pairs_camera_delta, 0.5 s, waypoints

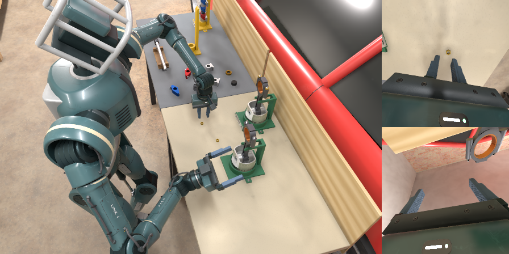R 147 124 1122, 90 -41 -13, -25 -75 61, 110. L 59 -56 1516, 0 65 76, -99 12 -11, 29. Base. Camera 1170, 0 -65 -76

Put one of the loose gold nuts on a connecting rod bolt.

R: position x=+0 y=+0 z=+0 rotation rx=+0.0 ry=+0.1 rz=+0.0 | L: position x=-8 y=+8 z=+7 rotation rx=+0.1 ry=-11.0 rz=-12.9 | base forward=+0 left=+0 turn_left=+0.0
